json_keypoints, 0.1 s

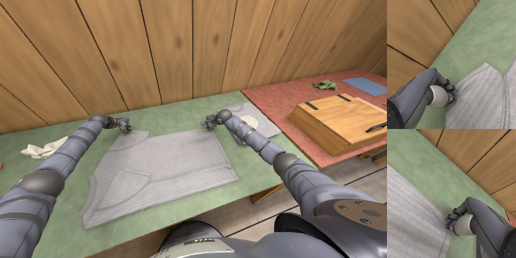R 644 -228 818, 1 0 -100, 99 10 1, 0, tips 15 39 125, 22 52 126, 5 50 126, -13 47 122, -28 49 109. L 725 272 820, 1 0 -100, -94 33 -1, 0, tips 13 -40 125, 21 -52 126, 3 -50 126, -13 -47 122, -28 -49 109. Base. Head -12 48. Camera 127 -17 1426, 65 -14 -74, -21 -98 0
{"right": {"points": [643.1, -228.6, 938.0, 634.5, -229.5, 817.9, 654.4, -227.5, 818.2], "thumb": [15.5, 39.4, 125.3], "index": [22.4, 52.1, 126.2], "middle": [5.0, 49.6, 125.7], "ring": [-12.6, 47.1, 122.0], "little": [-27.8, 49.0, 109.2]}, "left": {"points": [723.0, 271.6, 940.0, 715.1, 275.2, 819.9, 734.0, 268.5, 820.1], "thumb": [13.5, -40.1, 125.4], "index": [21.4, -51.7, 126.1], "middle": [2.6, -50.1, 126.0], "ring": [-12.6, -46.9, 121.5], "little": [-27.9, -49.3, 109.0]}, "base": [0.0, 0.0, 0.000], "head": [-0.208, 0.838]}

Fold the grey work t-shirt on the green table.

{"right": {"points": [633.7, -228.6, 945.8, 628.9, -229.2, 825.5, 648.8, -227.2, 826.4], "thumb": [19.2, 76.8, 106.3], "index": [18.3, 28.7, 115.1], "middle": [5.0, 40.0, 120.5], "ring": [-12.6, 47.9, 122.0], "little": [-27.7, 49.5, 109.2]}, "left": {"points": [707.8, 270.3, 957.5, 703.6, 274.1, 837.2, 722.6, 267.4, 838.0], "thumb": [19.5, -77.6, 106.2], "index": [18.7, -28.9, 115.2], "middle": [4.8, -39.4, 119.9], "ring": [-12.6, -47.5, 121.2], "little": [-27.5, -49.5, 109.0]}, "base": [0.1, 0.0, 0.000]}
